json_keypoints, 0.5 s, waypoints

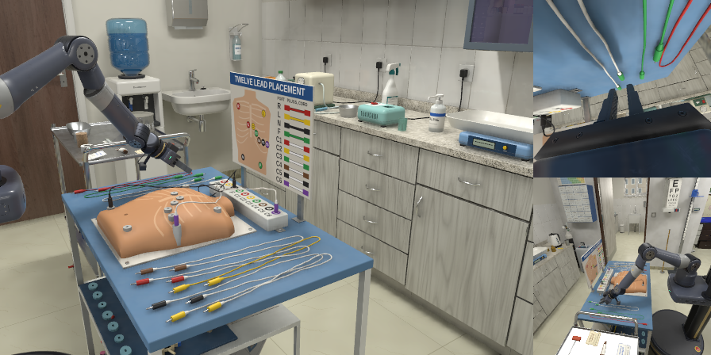R 720 192 55, 75 -1 -67, 0 100 0, 19. Base. Camera 103 -1300 563, 51 79 -32, 84 -55 -1
{"arm": {"points": [630.8, 193.1, 135.3, 720.2, 172.8, 55.5, 720.4, 211.9, 55.3]}, "base": [0.0, 0.0, 0.000]}

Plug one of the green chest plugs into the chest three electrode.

{"arm": {"points": [660.0, 194.1, 95.8, 754.1, 173.7, 21.7, 754.6, 211.3, 21.6]}, "base": [0.1, -0.3, 0.000]}
